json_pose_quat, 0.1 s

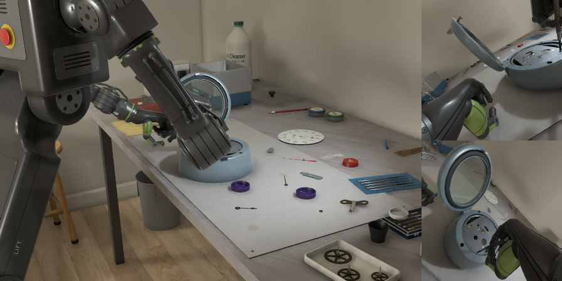R 366 -139 118, 5 -8 -100, 96 -28 7, 0, tips 17 36 106, 19 53 108, 6 45 63, -10 43 55, -22 42 50. L 449 53 26, 16 -33 -93, -83 46 -31, 3, tips 17 -34 107, 18 -60 107, 6 -43 74, -10 -40 66, -21 -39 59. Base. Camera -620 -997 554, 73 60 -33, 62 -78 -4
{"right": {"position": [0.366, -0.139, 0.118], "rotation": [0.046, 0.799, 0.599, -0.002], "gripper": 0.000, "thumb": [0.017, 0.036, 0.106], "index": [0.019, 0.053, 0.108], "middle": [0.006, 0.045, 0.063], "ring": [-0.010, 0.043, 0.055], "little": [-0.022, 0.042, 0.050]}, "left": {"position": [0.449, 0.053, 0.026], "rotation": [0.013, 0.483, -0.855, 0.186], "gripper": 0.003, "thumb": [0.017, -0.034, 0.107], "index": [0.018, -0.060, 0.107], "middle": [0.006, -0.043, 0.074], "ring": [-0.010, -0.040, 0.066], "little": [-0.021, -0.039, 0.059]}, "base": [0.000, 0.000, 0.000]}

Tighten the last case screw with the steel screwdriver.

{"right": {"position": [0.366, -0.140, 0.118], "rotation": [0.047, 0.799, 0.600, -0.004], "thumb": [0.019, 0.048, 0.100], "index": [0.022, 0.041, 0.100], "ring": [-0.010, 0.043, 0.056], "little": [-0.021, 0.042, 0.050]}, "left": {"rotation": [0.012, 0.483, -0.855, 0.186], "middle": [0.006, -0.043, 0.073]}}
